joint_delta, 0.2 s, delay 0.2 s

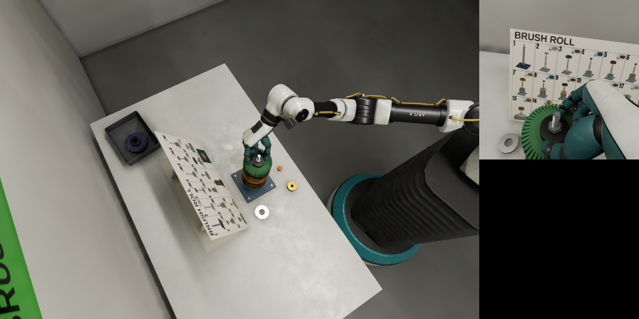R joints 50 55 67 63 -78 17, 570 -574 246, 21 46 -86, 91 -42 0, 24, tips 17 19 124, 15 72 126, 6 45 63, -10 43 56, -22 42 51. Torso joints 287. Base. Camera 870 -367 1145, -26 -26 -93, -74 67 2

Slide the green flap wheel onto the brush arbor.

R527508474502483480517t499486500i500515500m500500504r500498503l500498503 B500500500
